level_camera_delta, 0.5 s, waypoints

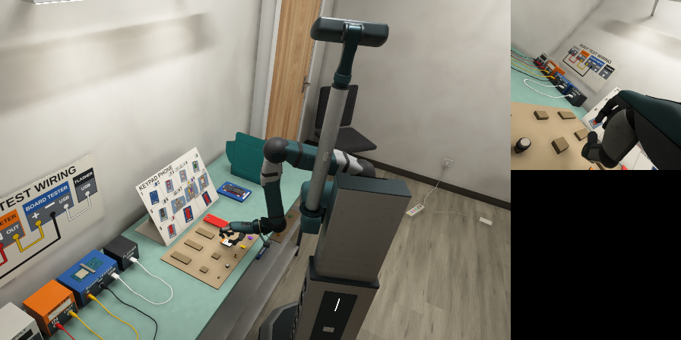R -32 1064 1064, -61 79 -5, -79 -61 3, 10, tips 17 29 106, 17 65 108, 6 43 74. Base. Camera 1150, 5 55 84, 100 -9 0

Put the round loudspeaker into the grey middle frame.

R500500500500500500501t500501500i500500500m500500500 B500500600
